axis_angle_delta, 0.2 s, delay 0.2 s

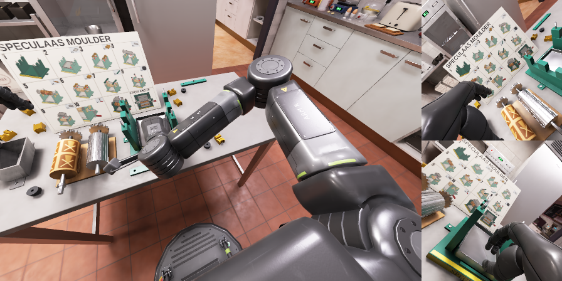R 488 2 870, 43 -1 -90, 90 1 43, 17, tips 15 31 125, 24 62 125, 6 62 125, -10 40 66, -22 39 59. L 511 271 1015, 0 0 -100, -98 19 0, 96, tips 15 12 123, 21 -106 124, 4 -106 125, -13 -107 122, -28 -104 102. Base. Camera 140 -31 1266, 53 -29 -80, -40 -91 6

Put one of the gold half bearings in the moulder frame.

right position: 0.1 0.0 0.7; rotation: -0.86 0.28 -0.42 0.1; gripper: 1.7; thumb: 0.0 0.0 -0.1; index: 0.0 0.0 0.0; middle: 0.0 0.1 0.0; ring: 0.0 0.0 0.0; little: 0.0 0.0 -0.1
left position: 0.0 0.0 0.0
base: 0.0 0.0 0.0
